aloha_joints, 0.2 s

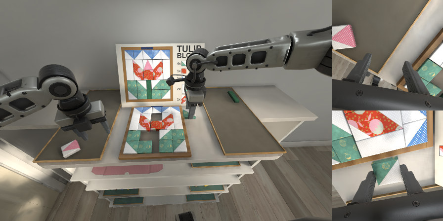R joints 107 38 -115 97 -78 75 -27, 465 -179 70, 0 -1 -100, 99 -16 0, 48. L joints 74 46 -71 115 77 -99 77, 416 176 72, 9 2 -100, 21 -98 0, 61. Torso joints 330. Base. Head -11 42. Camera 122 -15 410, 73 -14 -67, -18 -98 0
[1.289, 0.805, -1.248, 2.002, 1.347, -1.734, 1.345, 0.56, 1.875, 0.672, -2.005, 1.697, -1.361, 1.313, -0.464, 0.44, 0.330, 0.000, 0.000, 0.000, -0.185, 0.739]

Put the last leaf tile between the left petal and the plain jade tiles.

[1.272, 0.892, -1.221, 1.991, 1.380, -1.739, 1.356, 0.56, 1.862, 0.547, -1.969, 1.735, -1.360, 1.301, -0.308, 0.33, 0.330, 0.000, 0.000, 0.000, -0.183, 0.739]
